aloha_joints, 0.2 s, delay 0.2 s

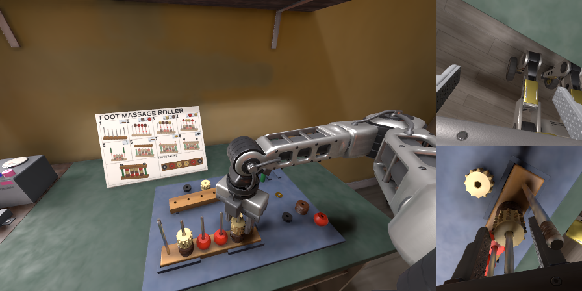R joints 90 62 -97 133 -95 85 -43, 318 -211 835, 0 0 -100, -91 -42 0, 46. L joints 109 74 -76 129 -64 111 -119, 289 281 1016, 0 0 -100, 0 -100 0, 110. Torso joints 320. Base. Camera 119 -43 1217, 76 -41 -51, -48 -88 0
[1.908, 1.290, -1.320, 2.249, -1.113, 1.943, -2.082, 1.00, 1.568, 1.084, -1.689, 2.325, -1.657, 1.486, -0.757, 0.42, 0.320, 0.000, 0.000, 0.000]

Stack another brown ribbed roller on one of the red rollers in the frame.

[1.908, 1.290, -1.320, 2.249, -1.113, 1.944, -2.082, 1.00, 1.719, 1.109, -1.543, 2.301, -1.418, 1.647, -0.805, 0.42, 0.320, 0.000, 0.000, 0.000]
